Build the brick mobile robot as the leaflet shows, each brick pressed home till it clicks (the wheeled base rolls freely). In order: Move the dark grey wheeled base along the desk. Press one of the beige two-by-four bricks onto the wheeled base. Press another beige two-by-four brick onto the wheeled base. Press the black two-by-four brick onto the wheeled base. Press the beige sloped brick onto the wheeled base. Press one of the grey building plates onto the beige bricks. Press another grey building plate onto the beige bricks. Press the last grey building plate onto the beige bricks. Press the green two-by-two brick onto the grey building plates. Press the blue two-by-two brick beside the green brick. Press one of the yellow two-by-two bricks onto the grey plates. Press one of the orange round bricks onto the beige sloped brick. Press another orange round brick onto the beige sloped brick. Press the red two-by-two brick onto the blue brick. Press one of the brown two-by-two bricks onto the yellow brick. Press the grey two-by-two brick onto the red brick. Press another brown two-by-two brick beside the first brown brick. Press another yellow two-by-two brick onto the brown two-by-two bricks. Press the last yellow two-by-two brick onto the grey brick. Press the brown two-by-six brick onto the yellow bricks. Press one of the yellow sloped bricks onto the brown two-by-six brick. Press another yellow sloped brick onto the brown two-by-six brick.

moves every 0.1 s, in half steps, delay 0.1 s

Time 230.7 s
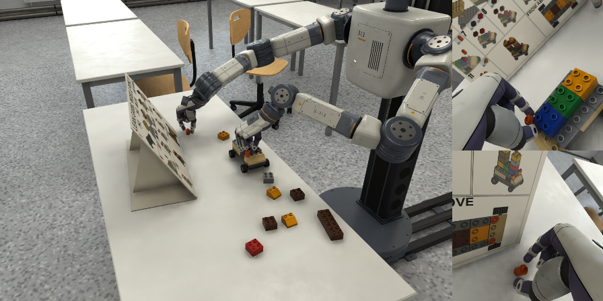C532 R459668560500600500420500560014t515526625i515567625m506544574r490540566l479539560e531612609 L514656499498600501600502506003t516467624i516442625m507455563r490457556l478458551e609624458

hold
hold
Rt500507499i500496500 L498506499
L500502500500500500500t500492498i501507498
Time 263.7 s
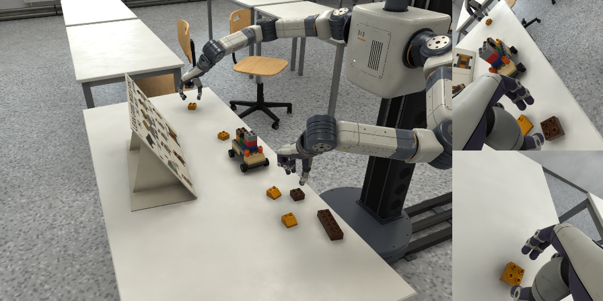C532 R459659616500600500401500515048t515515624i524578625m506578625r490540566l478539560e544604670 L548656462500600500537500407043t515483624i524424625m506424625r490460566l479461560e633619443

hold
hold
hold
L500510500
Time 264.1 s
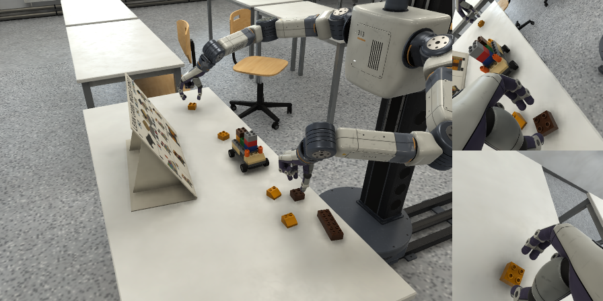C532 R459659616500600500401500515048t515515624i524578625m506578625r490540566l478539560e544604670 L548659462500600500533500406043t515482624i524424625m506424625r490460566l479461560e633620443

L501522498
L501532498e504506501
L501534498e504506501
L503530499e504508501
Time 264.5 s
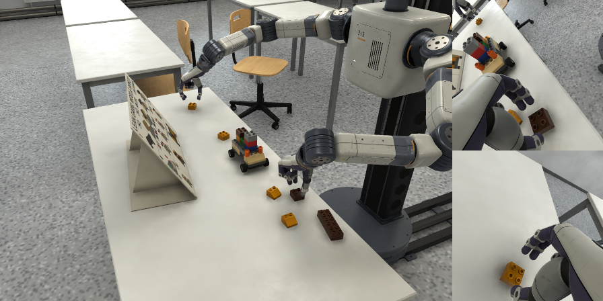C532 R459660616500600500401500515048t515515624i524578625m506578625r490540566l478539560e544604670 L549664461500600500533500406043t515482624i524424625m506424625r490460566l479461560e633621444

L502524501t500495500i500504500m500504500
L500514500
L500506500i500504500m500504500
L500502500t500497500i500504500m500504500
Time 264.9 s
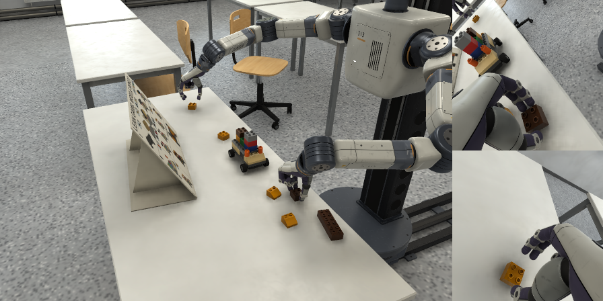C532 R459659616500600500401500515048t515515624i524578625m506578625r490540566l478539560e544604670 L549668461500600500533500406036t515479624i524427625m506428625r490460566l479461560e633622444

L500502500t500497500m500504500
Lt500497500i500504500m500504500
L500496500t500496500i500503500m500504500
L500482500t500501500i500504500m500499500
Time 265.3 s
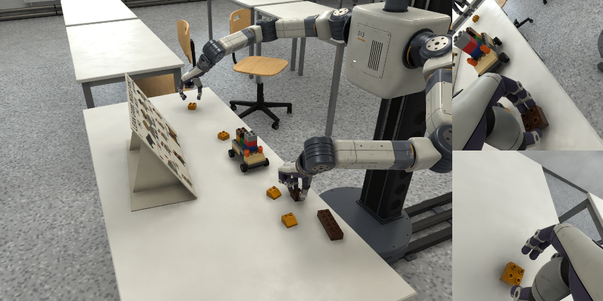C532 R459659616500600500401500515048t515515624i524578625m506578625r490540566l478539560e544604670 L549669461500600500533499406030t515476624i524431625m506432625r490460566l479461560e633623444

L497468501502498501500t501494499i500501500m500502499l500500499
L492458512502490501500t502480495i499507498m500508497r500500498l500500498
L483452528500478500500t503468489i498512496m500514494r500500497l500500497
L466442552498460499500t503468488i498515495m500516494l501500497
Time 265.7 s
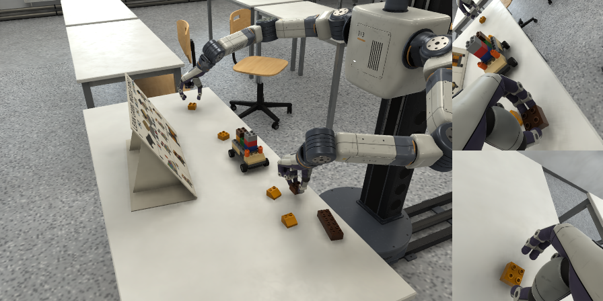C532 R459659616500600500401500515048t515515624i524578625m506578625r490540566l478539560e544604670 L548662463500600500538500408027t515474624i524432625m506432625r491460565l479461558e634621444

L451432573500444500500i498517495m499517494r500500497
L442428588500432500500t503469488r500500497l501499497
L437428597500424500500m499517493
L435432603502418501500r500500497l500500498
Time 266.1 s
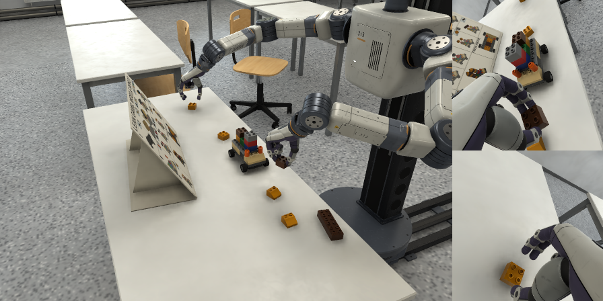C532 R459659616500600500401500515048t515515624i524578625m506578625r490540566l478539560e544604670 L537648479501600499573499431025t515473624i524432625m506433625r491460561l480461555e631619443

L433436604502416501500l500500498
L431444608502414501500r499500497
L430452606500416500500
L433470602500418500500r500499498l500499499
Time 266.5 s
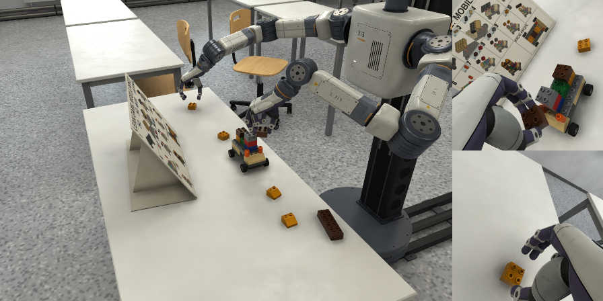C532 R459659616500600500401500515048t515515624i524578625m506578625r490540566l478539560e544604670 L524635501500600500599500485025t515473624i524433625m506433625r490460558l479460553e614615450

L438490594500424500500
L453520575498438499500e420494585
L466544554498456499500r499498499l500499499
L483554526500476500500
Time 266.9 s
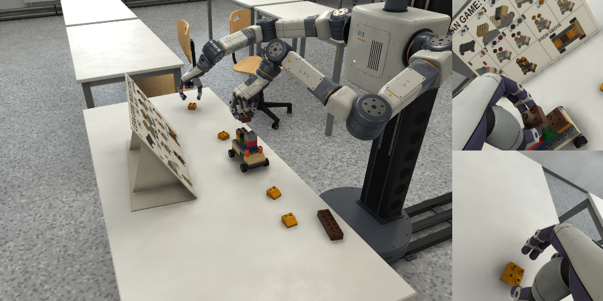C532 R459660616500600500401500515048t515515624i524578625m506578625r490540566l478539560e544604670 L512635519500600500594500533025t515473624i524433625m506433625r491459557l479459552e592613469

L495548509
L500528500500498500500
L500510500
hold
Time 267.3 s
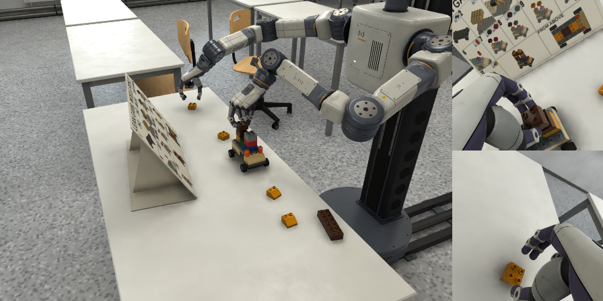C532 R459659616500600500401500515048t515515624i524578625m506578625r490540566l478539560e544604670 L510642521500600500592500540025t515473624i524433625m506433625r490458556l478459551e590617474

hold
R500518500t500501500 L502502501499504502500
R500534500t500506500i500498500m500498500r500500499l500500499 L501504503499506502500
R502544501t500502500i500497500r499500500l501500500 L502506501499506502500
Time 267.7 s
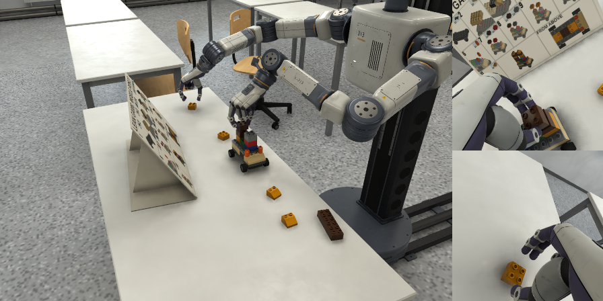C532 R459662616500600500401500515047t515516624i524578625m506578625r490540566l478539560e544604670 L511643521499600500592501538025t515473624i524433625m506433625r490458556l478459551e590617474

R500538500t500506500i500497500m500497500r500500499l501500499 L500506500
R500524500t500499500i500499500m500499500r500500501l500500501 L499506497
L499506497
hold
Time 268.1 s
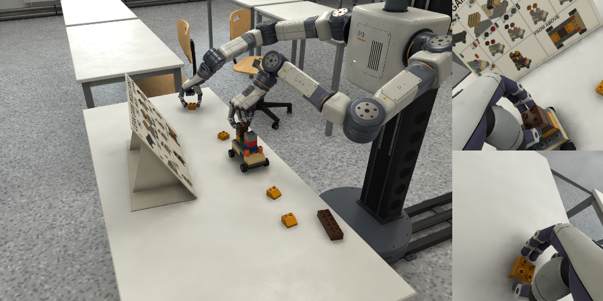C532 R459668616500600500401500515041t515520625i524576625m506575625r490540566l479539560e544607669 L511644521499600500593501537025t515473624i524433625m506433625r490458556l478459551e591618473

hold
hold
L500508500
L500512500
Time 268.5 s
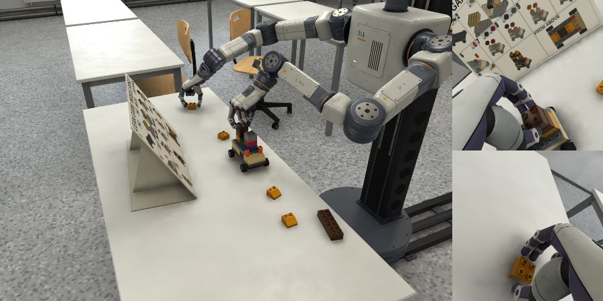C532 R459668616500600500401500515042t515518624i524576625m506575625r490540566l478539560e544607669 L511644521499600500593501537025t516473624i524433625m506433625r490458556l478459551e591618473

L500518500
L500524500
L499524497
L501526498
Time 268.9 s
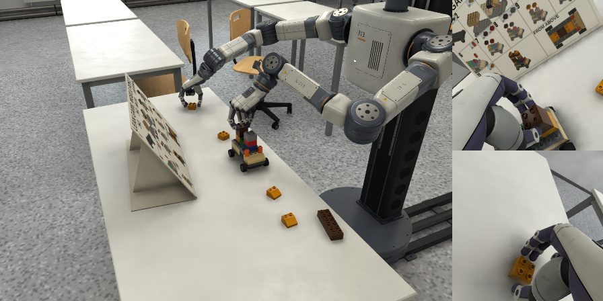C532 R459668616500600500401500515042t515518624i524576625m506575625r490540566l478539560e544607669 L510645522498600500593502537025t516473624i524433625m506433625r490458556l478459551e592618473

hold
hold
hold
Rt500505500i500495500m500495500 L501514498
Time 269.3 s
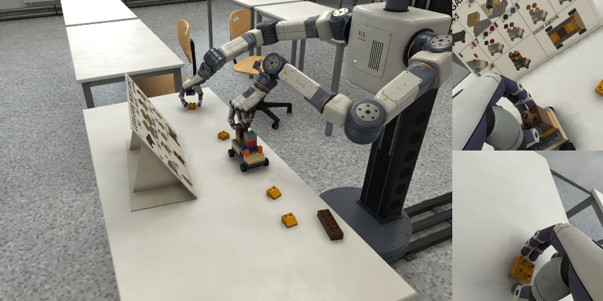C532 R459668617500600500401500515042t515518624i524576625m506575625r490540566l478539560e544607669 L510645522497600500593503537025t516473624i524433625m506433625r490458556l478459551e592619473

L500504500500500500500t502475492i499512497m499512496r500499500
R499504497500502500500t500505500i500495500m500495500 L499502502t501492498i500504499m500504499
Rt500505500i500495500m500495500 L500502500t500501500i500499500m500499500r500501500
R500500500500500500500t500504500i500495500m500495500 L501500498t500503500i500497500m500497500r500501500
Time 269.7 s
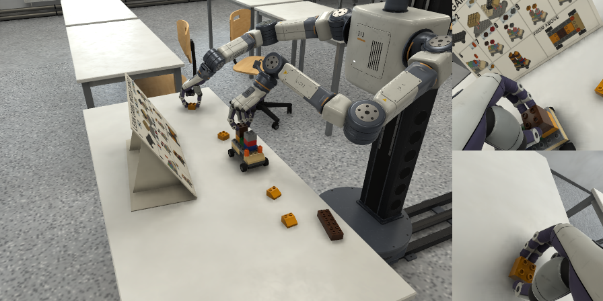C532 R459668616500600500401500516032t515523625i524570625m506570625r490540566l478539560e544607669 L510645522497600500593503536027t516474624i524432625m506432625r490457556l478459551e592619473

R500496500t500505500i500495500m500495500 L500498500t500505500i500495500m500496500
R500484500t501507498i500498499m500498499r500500499l501500499 L500482500t500509500i500492500m500492500r500500503l500500503
R501470496t502520494i499492498m500493497r500500497l501500497 L501466498t499507500i500495500m500494500r500501504l500501503
R510460482500496500500t503532488i498486495m500487494 L510464482t499503500m500497500r500501507l501502506e507478479
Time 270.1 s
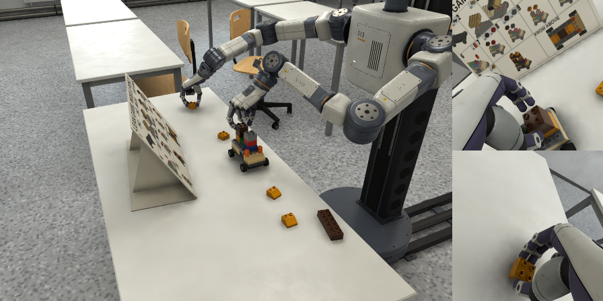C532 R459666616500600500401500516028t515525625i524568625m506568625r490540566l479539560e544607669 L510642522497600500593502537041t516481624i524425625m506426625r490459558l478459552e591618473

R521460463500494500500t503533487i498483494m500484493r500500497l501500497 L525472462500502500500l500501503
R537458432500488500500i498482494m499483493r500500497l501500497 L545484426500504500500r500500504l500500503
R552456405500484500500r500500497e485490481 L560496400501508498500r500500502l500500502
R560456391500482500500i497483495r500500497l500500498e478488470 L572506382501508498500r500500502
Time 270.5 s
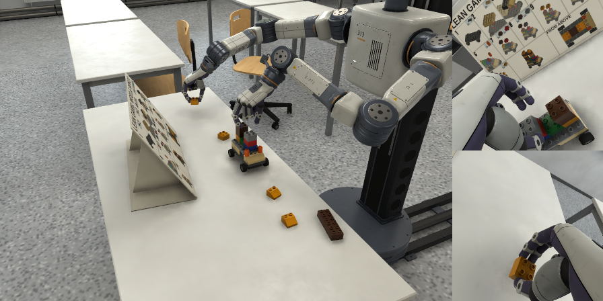C532 R464658606500600500400500509025t515527624i524567625m506567625r490540562l479539556e543605669 L517637511497600500594503535043t515483624i524424625m506424625r490459564l478460557e596615466

R564458388501482498500r500500497l500500498 L575510379501508498500
R564462388501480498500 L574514381501508498500l501500501
R561464389500480500500r500501498l500501498 L572516382501508498500e622490434
R562466388500480500500 L572520380501508498500e628482443
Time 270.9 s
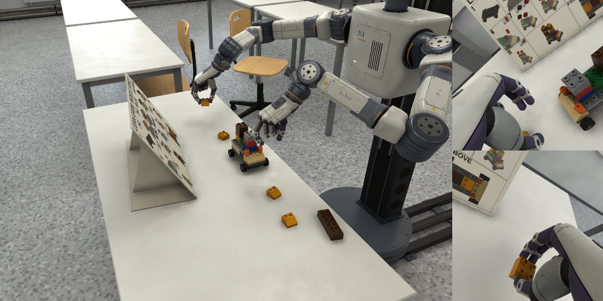C532 R477649582500600500400500495025t515527624i523568625m505567625r490540559l479539553e538603661 L532640486498600500596502529043t515483624i524424625m506424625r490460566l479461559e618617448

R564466386501480498500 L572522380500508500500e628478455
R564468386501480498500r499501499l500501499 L574526381500506500500e624474467
R564468388500480500500 L572528382499506497500
R564470386498480499500 L572532382499508497500
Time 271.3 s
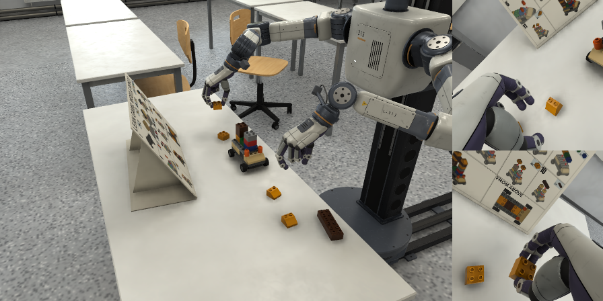C532 R490642558500600500402500481025t515527624i523568625m505567625r490541557l479541552e532602647 L547645460499600500597501524043t515483624i524424625m506424625r490460566l479460559e645612438

R562470388498480499500r500501499l500501499e483488410 L568536387501508498500
R561474389501482498500e487486410 L564540394500506500500
R559478395500482500500e493486405 L555544408500506500500
R550488409500484500500e499492420 L539546437
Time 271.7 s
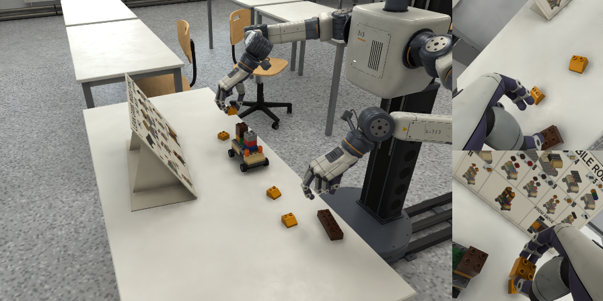C532 R503636535500600500405500468025t515527624i523568625m505567625r490542556l478542551e528601628 L561652437500600500598500518043t515483624i524424625m506424625r490459566l479460559e666605436

R537496430500488500500 L522542465
R521512461498492499500 L509524486
R510522482
R503518497
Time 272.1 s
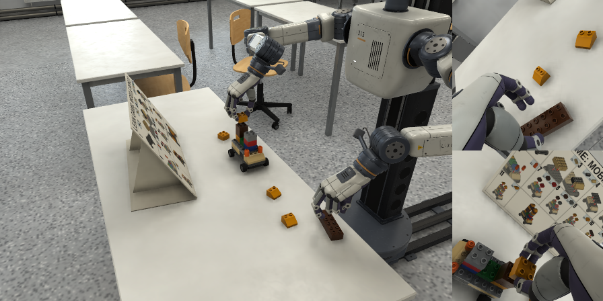C532 R510636522500600500408500460025t515527624i523568625m505567625r490542556l478542551e528600615 L565659430500600500598500517043t515483624i524424625m506424625r490460566l479460559e671604436

L499500502
hold
hold
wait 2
L499500502
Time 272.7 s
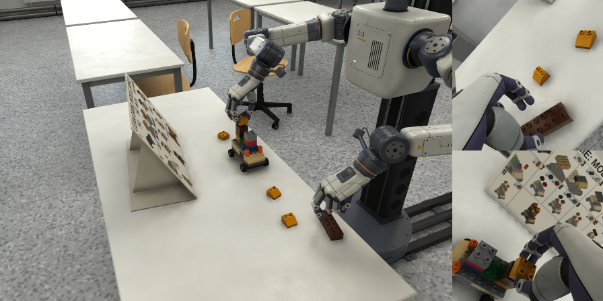C532 R510638522500600500408500460025t515527624i523568625m505567625r490542556l478542551e528601615 L565659430500600500598500517043t515483624i524424625m506424625r490460566l479460559e671604436

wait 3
R503500499501498503500
R503502499501496504500
R503504499
R500504500
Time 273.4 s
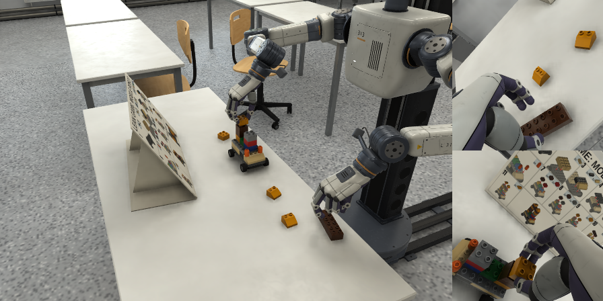C532 R511638522499600500409499459025t515527624i523568625m505567625r490542556l478542551e528601615 L565659431500600500598500517043t515483624i524424625m506424625r490460566l479460559e671604436

R498504499
R498506499
hold
hold
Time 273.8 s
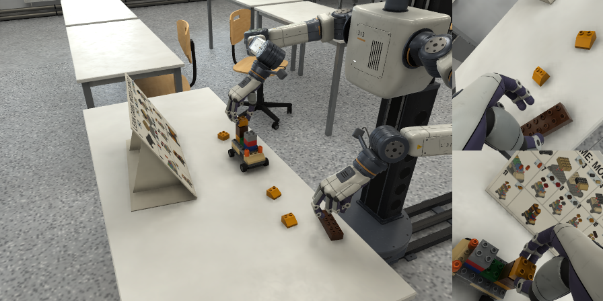C532 R510639521498600500409498458025t515527624i523568625m505567625r490542556l478542551e528602615 L565659431500600500598500517043t515483624i524424625m506424625r490460566l479460559e671604436

hold
Rt502531488i498482494r500501499
hold
R500504500
R500508500
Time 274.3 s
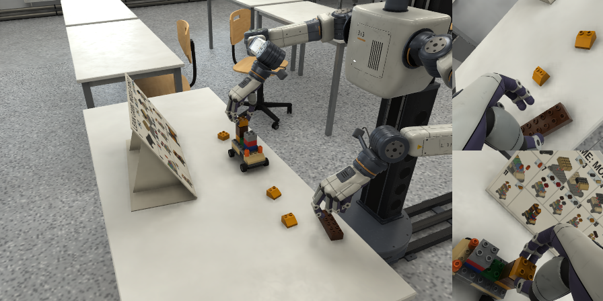C532 R511639521498600500409498458025t515527624i523567625m505567625r490543556l478542551e528602615 L565659431500600500598500517043t515483624i524424625m506424625r490460566l479460559e671604436

R500514500
R500520500
R499524502
R499526502
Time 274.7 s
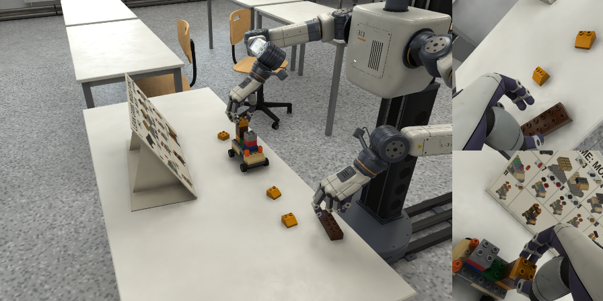C532 R511640521498600499409498458025t515527624i523567625m505567625r490543556l478542551e529603615 L565659431500600500598500517043t515483624i524424625m506424625r490460566l479460559e671604436

R499524502
Rt504532487i498483495m500484494
hold
hold
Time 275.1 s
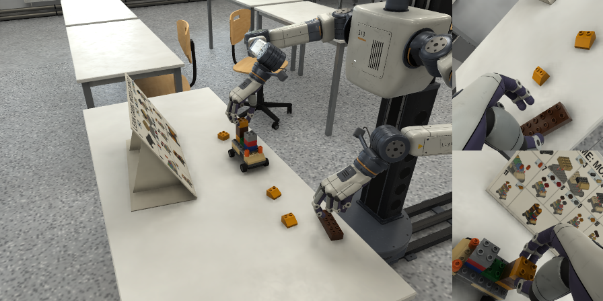C532 R511640521498600499409497458025t515527624i523567625m506567625r490543556l478542551e529603615 L566659431500600500598500517043t515483624i524424625m506424625r490460566l479460559e671604436

hold
hold
R499512502
R500502500500500500500t503525492i499487497m500488496
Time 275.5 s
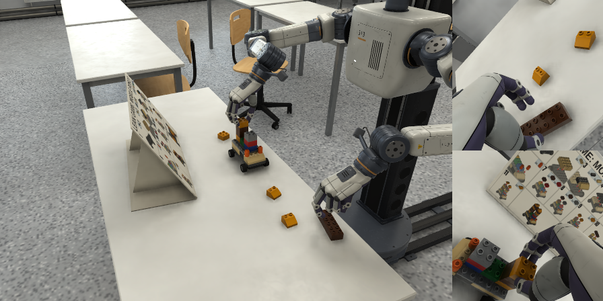C532 R511640521497600499409497458025t515527624i523567625m506567625r490543556l478542551e529603615 L565659431500600500598500517043t515483624i524424625m506424625r490460566l479460559e671604436

R501500498t501509498i500495499m500496499
R500500500t500499500i500501500m500501500
Rt500497500i499503500m500503500
R500496500t500496500i499505500m500504500
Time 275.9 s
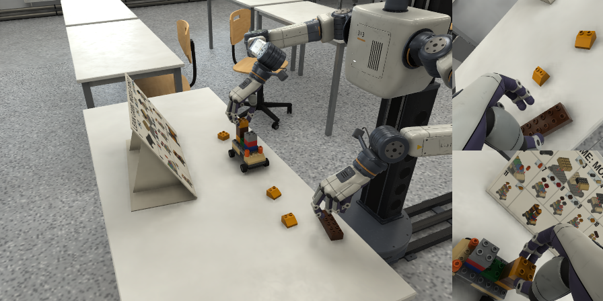C532 R511640521497600499409497458028t515526624i524568626m506568625r490543556l478542551e529603615 L565659431500600500598500517043t515483624i524424625m506424625r490460566l479460559e671604436

R500482500t500492500i500508500m500508500r500498504l500498504
R497468501i501505500m500506500r500499503l500499503
R492468510500496500500t500496500m500503500r500498506l501498506
R485476527501492498500r500499504l500499503e495482534
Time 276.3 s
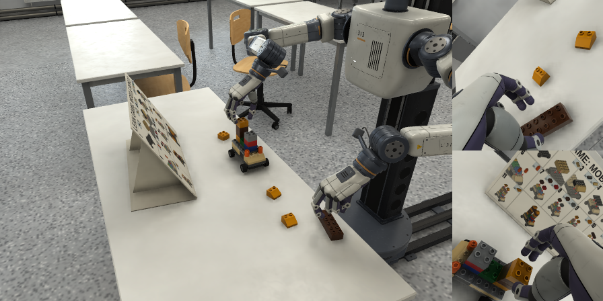C532 R511636521497600499409497458042t515518624i523576626m506576625r490541558l478541553e528602615 L565659431500600500598500517043t515483624i524424625m506424625r490460566l479460559e671604436

R468502555501484498500l500500503e497494568
R454530578501476498500r500500502l500500502e503514594
R445558592501470498500r500500502e512526607
R443572591501470498500r500500502e519526605
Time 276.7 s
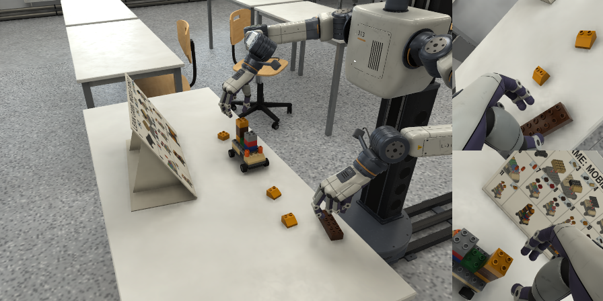C532 R505636532499600499414498449044t515517624i524576626m506576625r490540563l478540557e528601628 L565659431500600500598500517043t515483624i524424625m506424625r490460566l479460559e671604436

R453582579501474498500r500500502l501500501
R466578558501482498500r500500502
R480566536501490498500
R490552518500494500500l500499501
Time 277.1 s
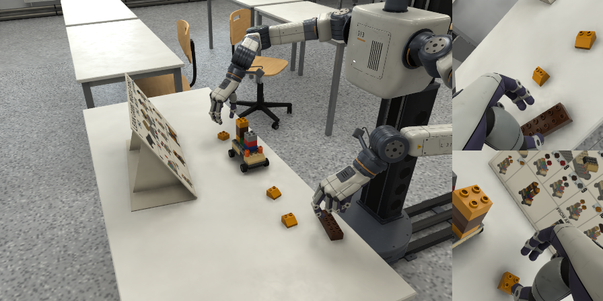C532 R495652548500600500425500434044t515517624i524576626m506576625r490540565l479540559e532607646 L565659431500600500598500517043t515483624i524424625m506424625r490460566l479460559e671604436

R496530505
hold
hold
hold
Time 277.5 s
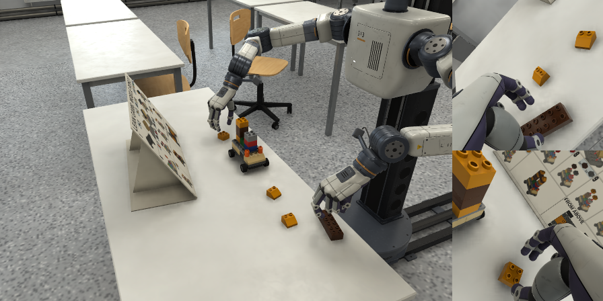C532 R494659550500600500427500432044t515517624i524576626m506576625r490540566l479539560e534610648 L565659431500600500598500517043t515483624i524424625m506424625r490460566l479460559e671604436

hold
R500510500
R499522502
R499532502
R500534500
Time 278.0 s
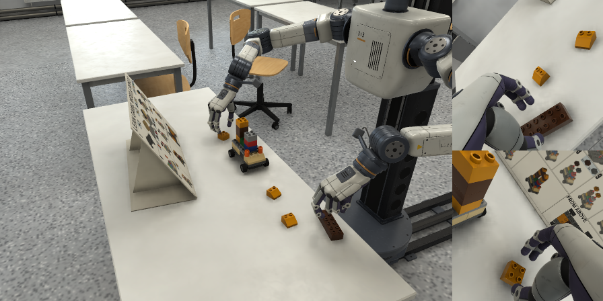C532 R494662550500600500427500432044t515517624i524576626m506576625r490540566l479539560e534611648 L565659431500600500598500517043t515483624i524424625m506424625r490460566l479460559e671604436

R500532500
R500524500t500505501i500494500m500495500
R500514500
Ri500494500m500495500
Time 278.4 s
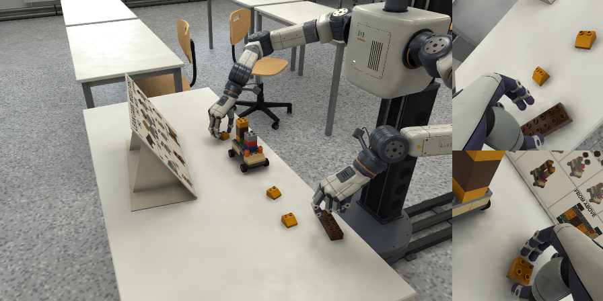C532 R494668550500600500427500432038t515520624i524573626m506573625r490540566l479539560e535613647 L565659431500600500598500517043t515483624i524424625m506424625r490460566l479460559e671604436

R500502500t500505500i500494500m500495500
R500502500t500506500i500494500m500495500
Rt500506500i500494500m500495500
R500496500t500503499i499498499m500499499
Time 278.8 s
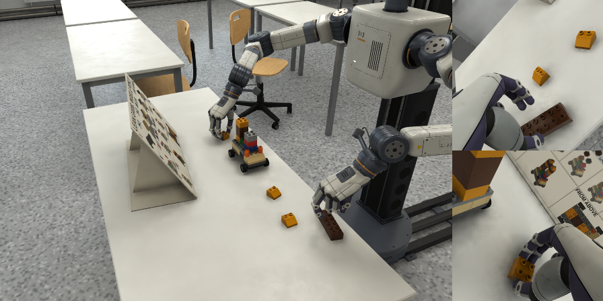C532 R494668550500600500427500432029t515524625i524567626m506568626r490540566l479539560e535614647 L565659431500600500598500517043t515483624i524424625m506424625r490460566l479460559e671604436

R500482500t501515496i499492498m500494498r500500499l500501499
R501462498t503528490i498487495m500489495r500500497l501500497e494478500
R510436482500504500500t504535486i498482494m499484493l501500497e487468487
R520414464500510500500i497482494r500500497l501501497
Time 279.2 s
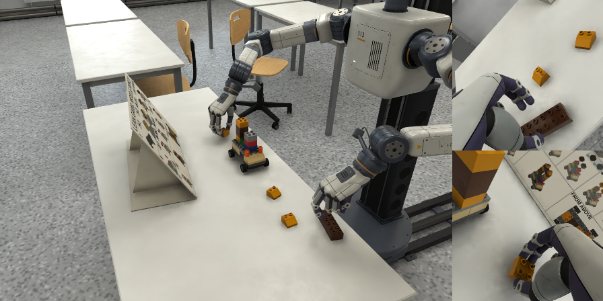C532 R494663550500600500427500432026t515526624i524567626m507567625r490540564l479539558e534612647 L565659431500600500598500517043t515483624i524424625m506424625r490460566l479460559e671604436

R531398443501514498500i497481493r500500497l501500497
R537390430503516499500r500500497l500500498
R543390419502516501500r500500497l500500498
R544394416500518500500e482444400
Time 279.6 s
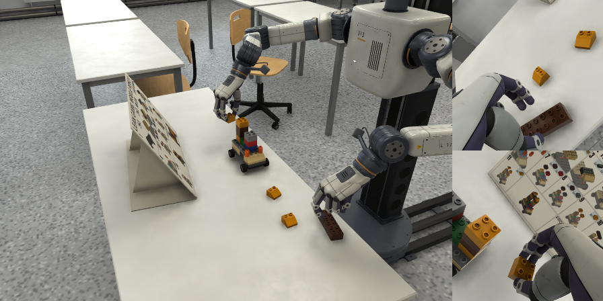C532 R501641538500600500420500440025t515526624i524566625m506567625r490540560l479539555e530605637 L565659431500600500598500517043t515483624i524424625m506424625r490460566l479460559e671604436

R549400409500520500500i498481494m500484494r500501497l500501498
R552414405500522500500
R551452407500520500500
R545492418500518500500r499501499l500501499
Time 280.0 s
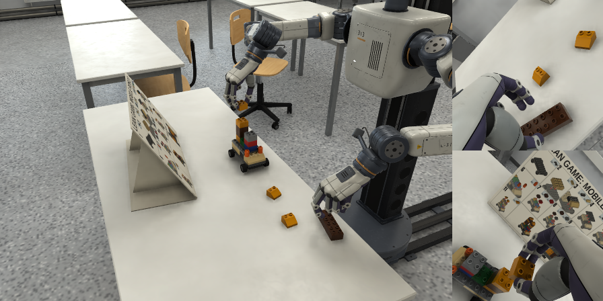C532 R511622518500600500412500452025t515526624i525566626m506567625r491541557l479540552e528594615 L565659431500600500598500517043t515483624i524424625m506424625r490460566l479460559e671604436

R532544441502514501500
R519578466500508500500e510532468
R507580485t504533487r500501499l500501499
R501558496
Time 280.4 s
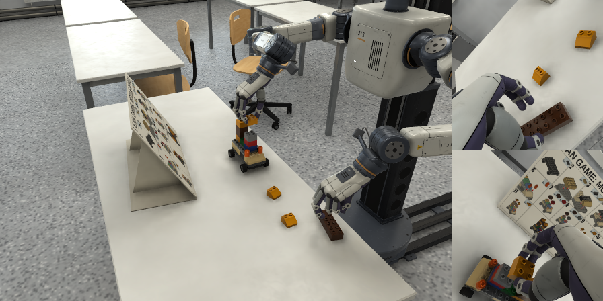C532 R517632507500600501408501460025t515526624i525566626m507567625r490541557l478541552e530596600 L565659431500600500598500517043t515483624i524424625m506424625r490460566l479460559e671604436

R500530500
hold
hold
hold
R502500501499504502500 L500510500
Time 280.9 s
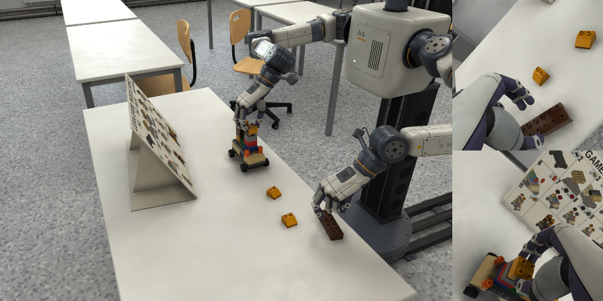C532 R517638507500600500408500460025t515526624i525566626m507567625r490542556l478542551e531600600 L565659431500600500598500517043t515483624i524424625m506424625r490460566l479460559e671604436

R502500501499508504500 L503520499
R502502501 L503532499
R499504502 L502536501
R497506501 L499532502
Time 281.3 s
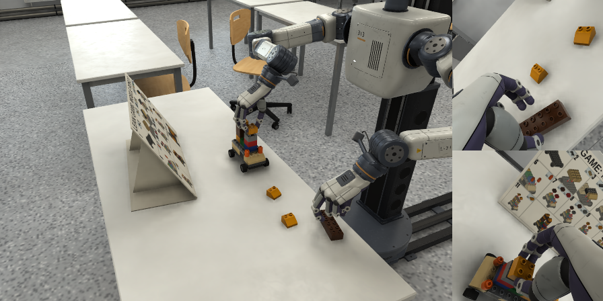C532 R517638507499600499407499463025t515526624i525566626m507567625r490542556l478542551e531600599 L565663430500600500598500517043t515483624i524424625m506424625r490460566l479460559e671605436

R498506499 L500522500
R498504499 L500512500
R500502500
L500500500
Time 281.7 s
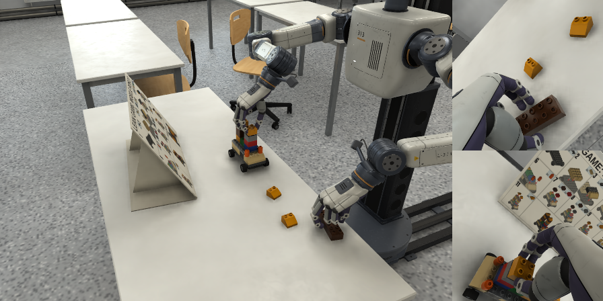C532 R517639507499600500407499463025t515526624i525566626m507567625r490542556l478542551e531600599 L566668431500600500598500517043t515483624i524424625m506424625r490460566l479460559e671606436

hold
hold
hold
hold
